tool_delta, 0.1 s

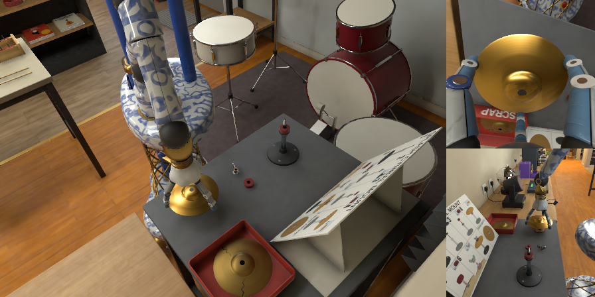R -165 763 546, 0 100 0, 92 0 39, 142, tips 0 -79 147, 70 41 146, -70 41 146. Base. Camera 824, -7 72 69, 100 9 0

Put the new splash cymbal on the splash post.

R505528467500500500488t500534504i453474504m547473504
